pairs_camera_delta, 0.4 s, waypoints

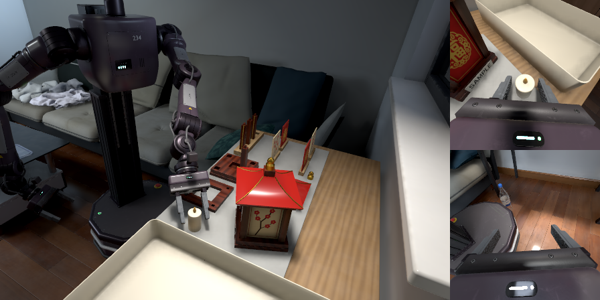R -682 251 1133, 79 54 31, 0 50 -87, 110. L -83 183 728, 21 92 -34, -95 11 -29, 56. Base. Camera 1338, 5 -87 -50

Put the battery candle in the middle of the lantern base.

R: position x=+0 y=+0 z=+0 | L: position x=+0 y=+1 z=+0 rotation rx=-0.2 ry=+0.2 rz=+0.5 grip=-55 | base forward=+0 left=+0 turn_left=+0.0
